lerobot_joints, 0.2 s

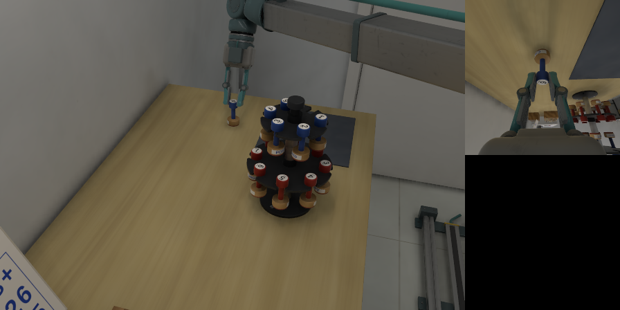R joints 37 83 245 245 20 -99 53, 801 -475 67, 0 42 -91, -100 0 0, 21. Torso joints 715. Base. Camera 526 562 664, 21 -79 -58, -96 -27 1
{"j1.pos": 37.2, "j2.pos": 83.4, "j3.pos": 244.9, "j4.pos": 244.9, "j5.pos": 19.8, "j6.pos": -98.6, "j7.pos": 53.2, "grip.pos": 22, "t1.pos": 715.0, "forward.pos": 0.0, "left.pos": 0.0, "turn_left.pos": 0.0}

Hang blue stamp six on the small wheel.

{"j1.pos": 37.1, "j2.pos": 84.7, "j3.pos": 234.1, "j4.pos": 234.1, "j5.pos": 19.9, "j6.pos": -99.8, "j7.pos": 53.7, "grip.pos": 12, "t1.pos": 715.0, "forward.pos": 0.0, "left.pos": 0.0, "turn_left.pos": 0.0}
